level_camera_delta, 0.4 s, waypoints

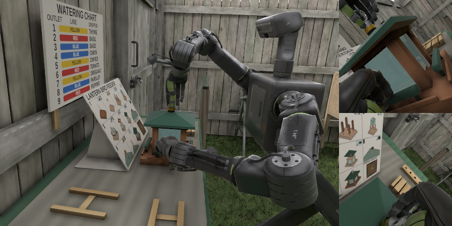R 15 226 975, 0 100 0, -17 0 99, 16, tips 16 30 124, 21 60 126, 4 61 125, -13 55 121, -28 57 109. L 13 403 872, -16 82 55, 23 57 -79, 25, tips 16 -19 107, 16 -75 107, 6 -43 74, -10 -40 66, -21 -39 60. Base. Camera 1271, 1 26 97, 100 -4 0

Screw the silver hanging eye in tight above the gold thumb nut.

R502501500501535499485t500514496i499489496m500495499r500500500l500500500 L500512499498500499485t500500500i501510500m500500500r500501500l500500500 B500500500
